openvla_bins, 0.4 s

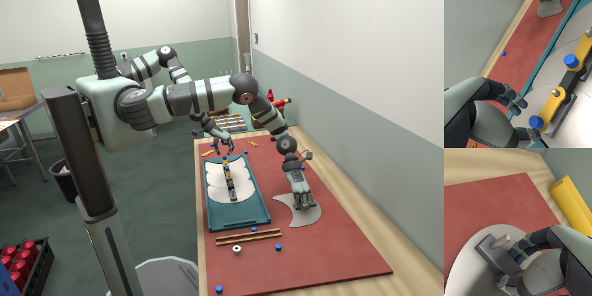R 266 187 963, 10 90 42, 19 40 -90, 24, tips 14 20 105, 20 56 106, 6 56 105, -8 36 46. L 8 19 1222, 10 90 43, -98 2 18, 29, tips 12 -18 105, 20 -59 105, 5 -60 105, -8 -34 55. Base. Camera 1434, -10 -90 -43

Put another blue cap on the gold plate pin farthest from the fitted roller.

127 123 126 128 128 128 120 127 123 129 128 134 128 128 134 128 128 127 132 128 128 128 128 128 128 91 128 128 128 128 128 128 128 128 128 128 128 128 128 128 128
